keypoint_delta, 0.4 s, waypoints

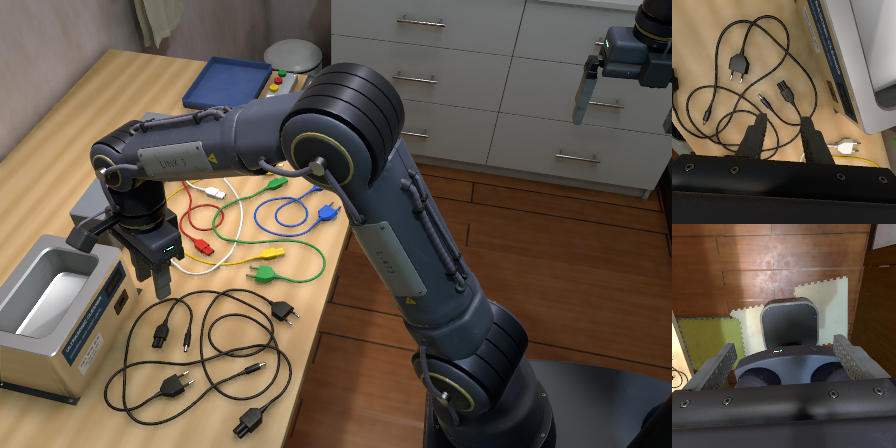R 395 488 663, 0 100 0, 99 0 -16, 110. L -263 687 536, -7 99 -8, -74 0 68, 38. Camera 1712, 0 73 69, 100 0 0

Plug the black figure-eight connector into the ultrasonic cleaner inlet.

R500500500500500500500500500 L484541507497500467523500512
